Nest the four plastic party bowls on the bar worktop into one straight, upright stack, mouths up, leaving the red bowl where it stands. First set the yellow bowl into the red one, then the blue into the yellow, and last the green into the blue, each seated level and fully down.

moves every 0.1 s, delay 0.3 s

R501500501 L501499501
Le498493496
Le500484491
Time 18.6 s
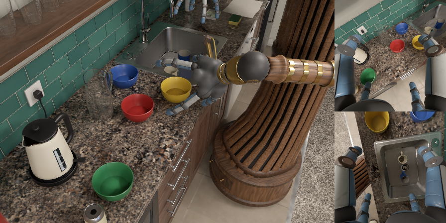C543 R538680615486597480481517597195t500390679i609500679m500609679r391500679e564607733 L514661449442562553541466585195t500610679i610500679m500390679r390500679e658628430

Le501479489
Le500476488
Le499475488
Le499476490
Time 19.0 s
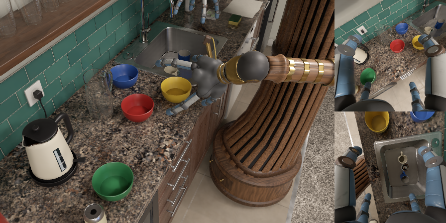C543 R538680615486597480481517597195t500390679i609500679m500609679r391500679e564607733 L514661450442562553540465585195t500610679i610500679m500390679r390500679e658625428

R501499501 Le498476491
Le497476491
Lt500499500i499500500m500501500r501500500e496477492
L502500503502499499500t500493500i493500500m500507500r507500500e497485495
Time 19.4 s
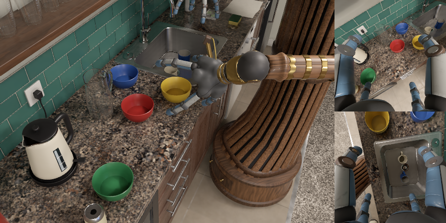C543 R538680615486597480481517597195t500390679i609500679m500609679r391500679e564607733 L514661450442562553540465585195t500610679i610500679m500390679r390500679e659614423

L502503506505497498500t500488500i488500500m500512500r512500500e499497499
L503508512510493496500t500489500i488500500m500512500r512500500e502510503
L505512517516489494500t500491500i489500500m500511500r511500500e505517506
L506514521520486492500t500494500i489500500m500511500r511500500e508519507
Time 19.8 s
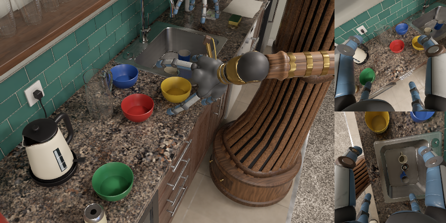C543 R538680615486597480481517597195t500390679i609500679m500609679r391500679e564607733 L515662450442562554539463584191t500606679i606500679m500394679r395500679e659604420

L507515523521485491500t500495500i489500500m500511500r511500500
L507515524521484491500t500495500i489500500m500511500r511500500
L506514525521484491500t500493500i489500500m500511500r511500500
L506513524522484491500t500492500i488500500m500512500r511500500
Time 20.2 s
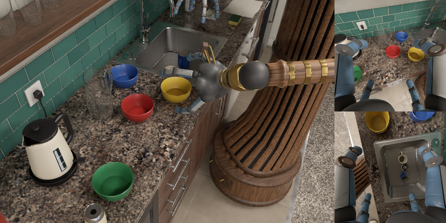C543 R538680615486597480481517597195t500390679i609500679m500609679r391500679e564607733 L516667458438554557519439577165t500594679i591500679m500409679r409500679e662610422

L506513524522484491500t500491500i488500500m500512500r512500500
L507512524521484490500t500491500i488500500m500512500r512500500
L507512524520484490500t500491500i488500500m500512500r512500500
L507512523520484490500t500491500i488500500m500512500r512500500
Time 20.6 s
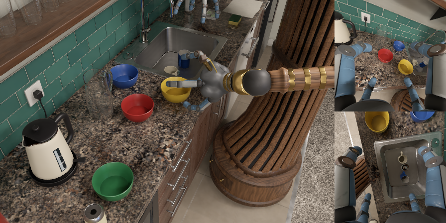C543 R538680615486597480481517597195t500390679i609500679m500609679r391500679e564607733 L518673468431544558491416553143t500585679i577500679m500423679r422500679e668617425

L507511523521484490500t500491500i488500500m500512500r512500500
L507511523520484490500t500490500i488500500m500512500r512500500
L507512523520483489500t500488500i488500500m500512500r512500500
L507512522520483489500t500488500i488500500m500512500r512500500
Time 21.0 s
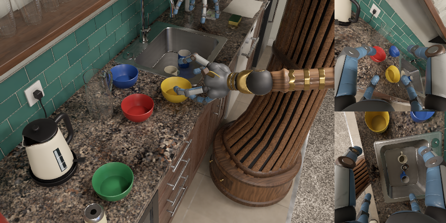C543 R538680615486597480481517597195t500390679i609500679m500609679r391500679e564607732 L520679478424538552467408519118t500574679i564500679m500436679r436500679e672620427

L507512522520484489500t500488500i487500500m500513500r513500500
L508512522519484489500t500487500i487500500m500513500r513500500
L508511522519483488500t500487500i487500500m500513500r513500500
L509512522519483488500t500487500i494500500m500506500r506500500
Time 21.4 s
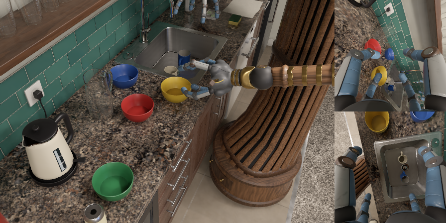C543 R538680615486597480481517597195t500390679i609500679m500609679r391500679e564607732 L523684488417536543452415479090t500560679i550500679m500450679r450500679e672617426

L509513523519484488500t500487500i495500500m500505500r506500500e486505501
L509513524519483487500t500496499i497500499m500503499r503500499e487511504
L509513525518483487500t500491496i483500493m500517493r517500493e487514505
L509514524518483487500t500496500i499500500m500501500r501500500e487516507
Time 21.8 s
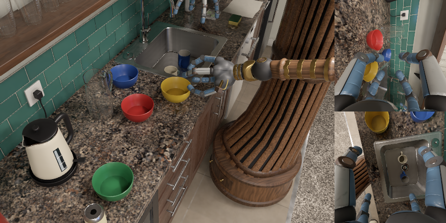C543 R538680615486597480481517597195t500390679i609500679m500609679r391500679e564607732 L526690497414540533448436443062t500544679i537500679m500463679r462500679e666615424

L508513524518483487500t500492497i491500496m500509496r510500496e488520510
L508514525517483487500t500484494i480500490m500520490r520500490e490524513
L508514525517482487500t500500501i505500502m500495502r495500502e491528516
L507514525517482487500
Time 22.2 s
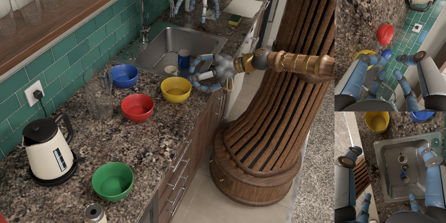C543 R538680616486597480481517597195t500390679i609500679m500609679r391500679e564607732 L530697507416549523458467416045t500535678i529500677m500471677r471500677e662622427

L506515526517482487500
L505515526516481487500
L504515525515481487500
L502515525515481488500e490535531
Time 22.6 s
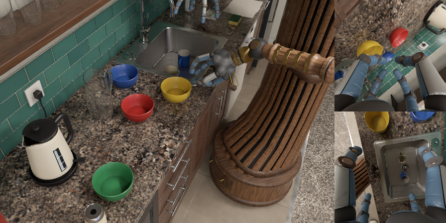C543 R538680616486597480481517597195t500390679i609500679m500609679r391500679e564607732 L533704518422560516480499402043t500533678i530500677m500470677r470500677e660634434

L501516525515480488500e488533532
L500517524514480488500
L500518523513481488500
L500516520512483490500
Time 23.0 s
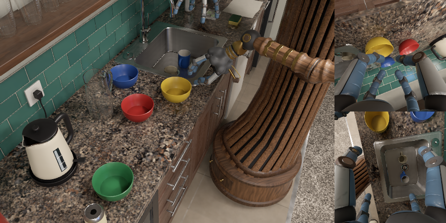C543 R538680616486597480481517597195t500390679i609500679m500609679r391500679e564607732 L534711529431571510511524404049t500535679i534500679m500466679r466500679e657650447

L500513516509485492500
L500509511506489494500
L501506507504493496500
L501503502502497498500
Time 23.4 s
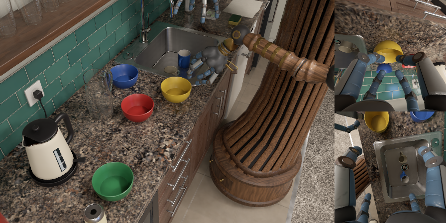C543 R538680616486597480481517597195t500390679i609500679m500609679r391500679e564607732 L534719538441581507542537417049t500535679i534500679m500466679r466500679e654664463

hold
L501499499
hold
hold
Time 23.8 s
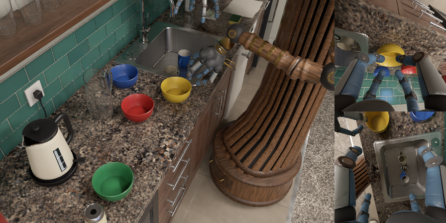C543 R538680616486597480481517597195t500390679i609500679m500609679r391500679e564607732 L534722541445584506551539423049t500535679i534500679m500466679r466500679e653669471

hold
hold
L503499499
hold
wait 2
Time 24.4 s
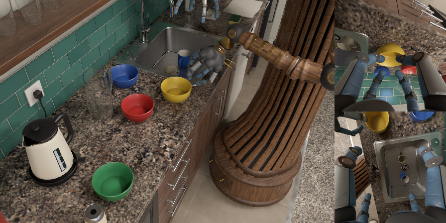C543 R538680616486597480481517597195t500390679i609500679m500609679r391500679e564607732 L534722541445584506551539423049t500535679i534500679m500466679r466500679e653669471

L501506500t500496500i496500500m500504500r504500500
L501513500t500495500i495500500m500505500r505500500e502503505
L500520501
L498525501t500498499i496500498m500504498r504500498
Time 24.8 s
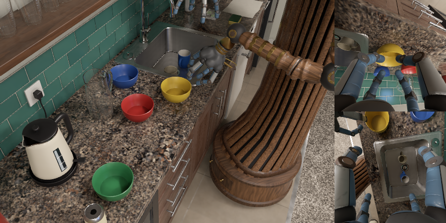C543 R538680616486597480481517597195t500390679i609500679m500609679r391500679e564607732 L534722541445584506551539423049t500535679i534500679m500466679r466500679e653669471

L498526501t500494497i491500496m500509496r509500496
L498523500t500499499i498500499m500502499r502500499
L498518500t500496499i494500498m500506498r506500498
L498514500t500500502i501500502m500499502r499500502
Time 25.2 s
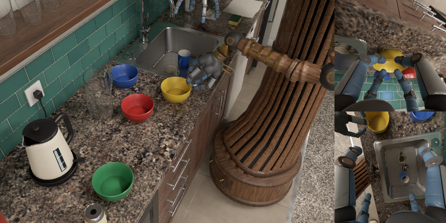C543 R538680616486597480481517597195t500390679i609500679m500609679r391500679e564607732 L533732541446584506551539423039t500530678i529500678m500471678r471500678e654670473

L499509499t500499502i500500502m500500502r500500502
L501506499t500498501i500500502m501495502r500500502
Lt500496500i497500501m500496501r503500501
Lt500495500i496500500r504500500
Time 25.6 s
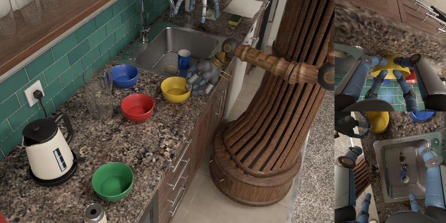C543 R538680616486597480481517597195t500390679i609500679m500609679r391500679e564607732 L531740542445584506551539423032t500526678i525500677m500475677r475500677e653671475

Lt500496500i496500500r504500500
Lt500496500i495500500r505500500
Lt500496500i496500500r505500500
Lt500496500i495500500r500501500
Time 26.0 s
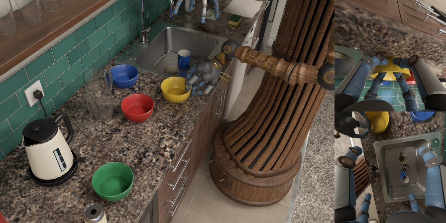C543 R538680616486597480481517597195t500390679i609500679m500609679r391500679e564607732 L531741542445584506551539423032t500522679i523500679m500471679r477500679e653671475

Lt500496500i495500500r499500499
Lt500496500i495500500r498500500
Lt500496500i495500500r499500500
Lt500495500i494500500
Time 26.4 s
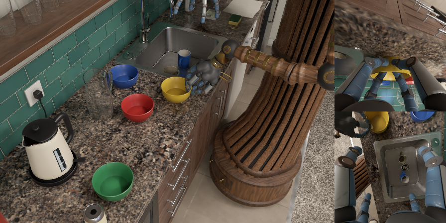C543 R538680616486597480481517597195t500390679i609500679m500609679r391500679e564607732 L531741542445584506551539423027t500518679i518500679m500471679r480500679e653671475

Lt500495500i499500500
Lt500498498i495500497m500504498r505500497
L501499500t500495496i490500493m500510496r512501494
L501495500t500494495i487500492m500513494r515501492e502502504
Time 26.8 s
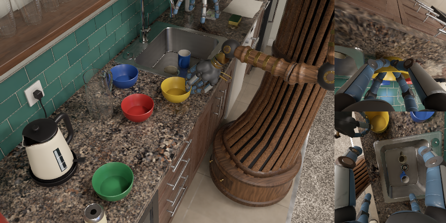C543 R538680616486597480481517597195t500390679i609500679m500609679r391500679e564607732 L531741542445584506551539423023t500513679i513500680m500471679r478500679e653671475

L501488499m501510496r513501494e501501502
L499479498m502507497r510502495
L494471495m503504498r508503496
L483468488500498500500t500493496i486500492m503505498r510504495
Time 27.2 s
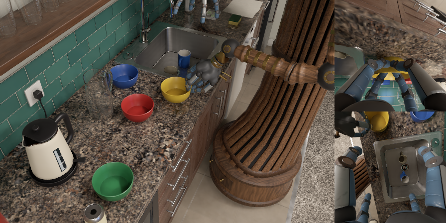C543 R538680616486597480481517597195t500390679i609500679m500609679r391500679e564607732 L531740542446584506551539423015t500511677i512500678m498476677r482498677e653671475

L472469481500496500500t500492496i484500491m504507497r511504494
L464474476500495500500t500491495i483500490m504509496r513505493e481505513
L460481473500495500500
L458487471500494500500i483501489m504508496
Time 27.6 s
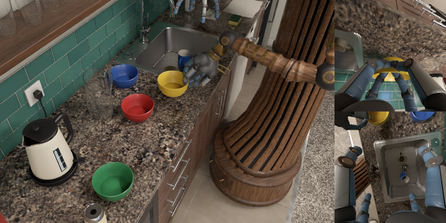C543 R538680616486597480481517597195t500390679i609500679m500609679r391500679e564607732 L526728538446584505553538424014t500511677i512500678m498477676r483498677e650670475

L457490471500493501500t500491494r512506493
L458494470500493501500
L459497470499494501500
L463499473499495501500m505506496r512506493
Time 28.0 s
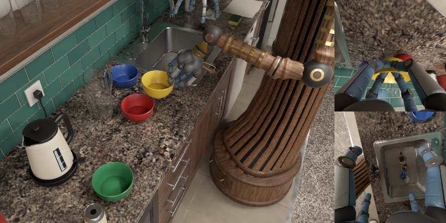C543 R538680616486597480481517597195t500390679i609500679m500609679r391500679e564607732 L507720526448585501560537429013t500511677i511500678m499479676r484498677e639672480

L471502479500496502500e474487492
L482504486
L492505492t500490494m506505497r511507493
L498503496
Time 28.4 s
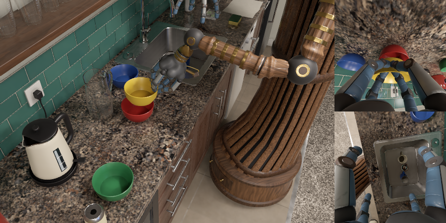C543 R538680616486597480481517597195t500390679i609500679m500609679r391500679e564607732 L489720515449586496566536434013t500511677i511500678m499479676r484499677e624667479

hold
L501499499
hold
Li483501489m506504498r511508494
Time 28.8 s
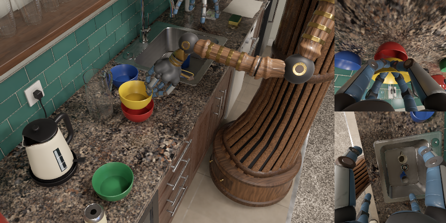C543 R538680616486597480481517597195t500390679i609500679m500609679r391500679e564607733 L485722512448585496566537435013t500511677i511500678m499479675r484499676e620665477

hold
L502502500500500499500
L502508502501500497500
L502514502502500496500
L501519501502500495500
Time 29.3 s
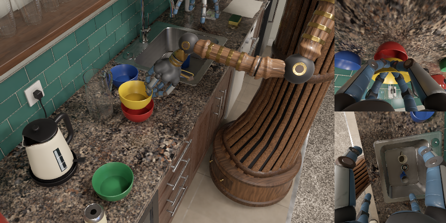C543 R538680616486597480481517597195t500390679i609500679m500609679r391500679e564607733 L485722512447585496566537435013t500511677i511500678m499479676r484499677e620665477

L500519500502500493500m507504499r511509494
L500513499502500489500
L500506499501500489500i481502488m507503498
L500502500501500492500
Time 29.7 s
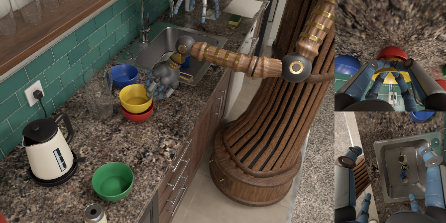C543 R538680616486597480481517597195t500390679i609500679m500609679r391500679e564607733 L485729513453588497568534436013t500511677i511500678m499479676r484499677e616664478

L501501500501500495500r509508495
hold
hold
hold
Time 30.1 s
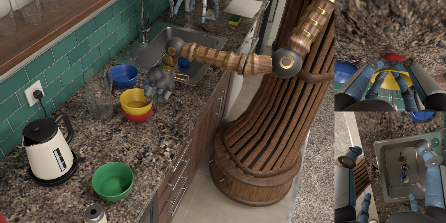C543 R538680616486597480481517597195t500390679i609500679m500609679r391500679e564607732 L485733513467594499573525436012t500511677i511501678m500479675r485500676e607659478

L502499500503500501500m505502500
L502498500505500500500t500492496i486502491m504501500r506504497
L501498499504500500500t500497499i495501497m501501500r502502499
Lt500501500i501500500m500500499r499500500
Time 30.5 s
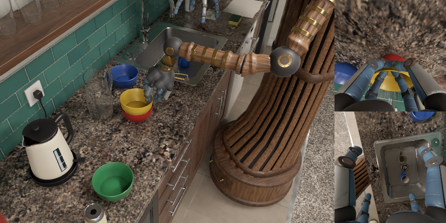C543 R538680616486597480481517597195t500390679i609500679m500609679r391500679e564607733 L485733513469595499573524437012t500511677i511501678m501479675r485500676e606658478

Li501500500m500499499
Lt500502500i502500500m501498500r498501500
Lt500502500i502500500m501497500r497501500
Lt500508500i507500500m501492501r493501501
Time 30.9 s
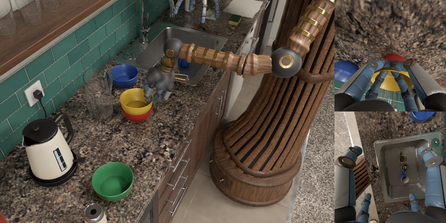C543 R538680616486597480481517597195t500390679i609500679m500609679r391500679e564607733 L485733513468595504574527438014t500513678i513501678m500479676r484499676e607658478

Lt500511500i510500500m500489502r491501502
L502499500t500510501m500491503r493501502
L502499500t500505501i506499501m500496503r497500502
Li503499501r500500501
Lm500503500
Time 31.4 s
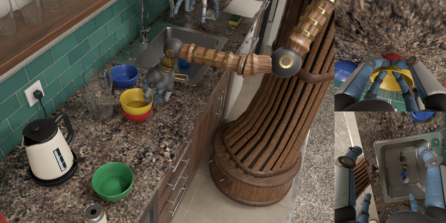C543 R538680616486597480481517597195t500390679i609500679m500609679r391500679e564607733 L485733513468595504574527438028t500520678i518501678m501472676r478499677e607658478

Li501500500m500504500
Lm500504500
Lm500504500
Lt500497500i497500500r503500500
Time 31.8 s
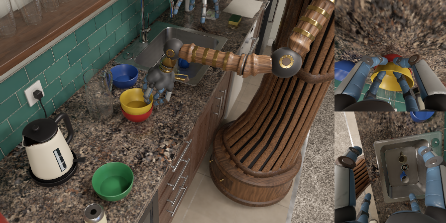C543 R538680616486597480481517597195t500390679i609500679m500609679r391500679e564607733 L485733513468595504574527438037t500525679i524500679m500468679r475500679e607659478

L501499495t500495500i495500500m500505500r505500500
L501500492m500505500
L501500494t500495500i495500500m500505500r505500500
Lt500495500i495500500m500505500r505500500
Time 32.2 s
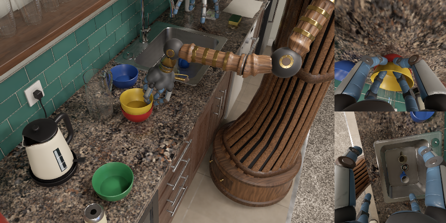C543 R538680616486597480481517597195t500390679i609500679m500609679r391500679e564607733 L485733513468595504573527438031t500524679i523500679m500473679r476500679e607659478

Lt500495500i495500500m500505500r505500500
Lt500495500i495500500m500505500r505500500
Lt500495500i499500500m500506500r506500500
L501499499t500495500i500500499m500506500r501500499
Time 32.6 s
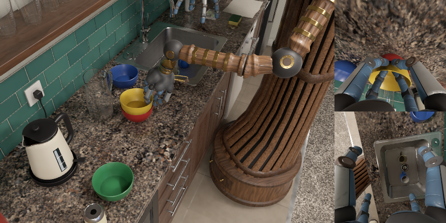C543 R538680616486597480481517597195t500390679i609500679m500609679r391500679e564607733 L485733511468595504574527438021t500518679i518500679m500478679r481500679e607658477

Lt500499500m500506500
Lm500506499
Lt500501499m500507499
Lm500507499
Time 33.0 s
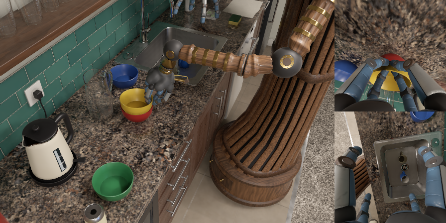C543 R538680616486597480481517597195t500390679i609500679m500609679r391500679e564607733 L485733511468595504574527438009t500513680i517500680m500484680r484499680e607658477

Lt500497499i497499499m500504498r503501499
Lt500491496i490499495m500509494r510501495
Lt500487493i484499491m501515490r516501491
Lt500487492i482500490m501518488r517501490
